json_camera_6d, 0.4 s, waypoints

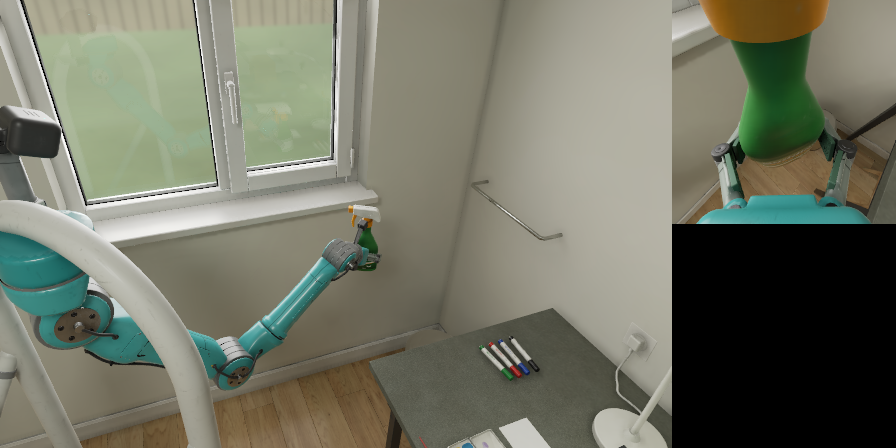R 95 94 1459, 37 4 93, 89 27 -37, 78. Camera 1841, 2 -84 -54
{"arm": {"position": [0.095, 0.094, 1.459], "rotation": [0.264, -0.962, -0.067, 0.891, 0.270, -0.366], "gripper": 0.078}}

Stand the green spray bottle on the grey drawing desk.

{"arm": {"position": [0.137, 0.171, 1.406], "rotation": [0.332, -0.938, -0.103, 0.806, 0.339, -0.486], "gripper": 0.069}}
